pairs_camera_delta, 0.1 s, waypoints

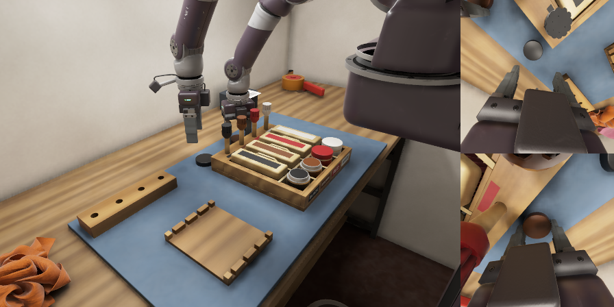R 25 -54 985, 1 86 51, -97 14 -21, 54. L -97 -59 820, 2 87 50, -5 50 -87, 71. Base. Camera 1276, -2 -87 -50

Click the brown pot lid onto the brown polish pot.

R: position x=-1 y=-13 z=-8 rotation rx=+0.0 ry=+0.1 rz=-0.2 grip=-10 | L: position x=-1 y=+0 z=-1 | base forward=+0 left=+0 turn_left=+0.0
